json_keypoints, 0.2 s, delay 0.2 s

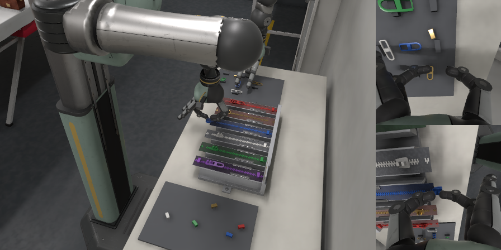R 320 26 55, 1 0 -100, -100 0 -1, 6, tips 0 -15 129, 23 91 138, 0 9 131, -23 91 139. L 404 371 30, -1 -3 -100, 18 98 -3, 26, tips 0 23 129, 23 -103 129, 0 -21 131, -23 -100 131. Base. Camera 511 -760 761, -23 70 -67, 95 31 0
{"right": {"points": [318.5, 26.0, 174.8, 333.3, 25.9, 55.0, 306.9, 26.0, 54.7], "thumb": [0.0, -14.9, 128.9], "index": [23.0, 91.3, 138.4], "middle": [0.0, 9.2, 130.7], "ring": [-23.0, 91.1, 138.5]}, "left": {"points": [405.3, 374.3, 149.6, 407.6, 393.2, 28.9, 399.5, 348.0, 30.4], "thumb": [0.0, 22.6, 129.3], "index": [23.0, -102.6, 129.1], "middle": [0.0, -21.1, 131.0], "ring": [-23.0, -100.1, 131.5]}, "base": [0.0, 0.0, 0.000]}

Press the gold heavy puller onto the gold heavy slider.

{"right": {"points": [325.2, 25.5, 174.3, 336.9, 25.3, 54.4, 316.9, 25.4, 54.2], "thumb": [0.0, -13.4, 128.1], "index": [23.0, 96.1, 134.4], "middle": [0.0, 5.4, 128.7], "ring": [-23.0, 95.0, 134.8]}, "left": {"points": [405.2, 374.3, 149.6, 407.6, 393.2, 28.9, 399.4, 348.0, 30.4], "thumb": [0.0, 22.5, 129.3], "index": [23.0, -103.1, 129.4], "middle": [0.0, -21.2, 131.0], "ring": [-23.0, -102.8, 128.8]}}
